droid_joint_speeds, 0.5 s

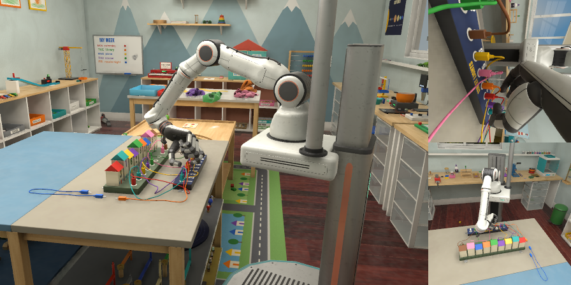R joints 2 65 77 -118 -129 -2, 460 88 825, -40 68 -61, -90 -42 12, 18, tips 25 39 155, 24 95 157, 9 62 108, -14 57 94, -31 56 82. Torso joints 576. Base. Camera -275 1303 1338, 43 -86 -28, -89 -45 2

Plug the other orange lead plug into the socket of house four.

[0.16, -0.35, 0.44, 0.18, 0.51, 0.52, 0.87, 0.000, 0.000, 0.000, 0.000, 0.000, 0.000, 0.000, 0.000, 0.000, 0.000, 0.000, 0.000, 0.000, -0.002, 0.002, 0.000, 0.000, 0.000, 0.000]
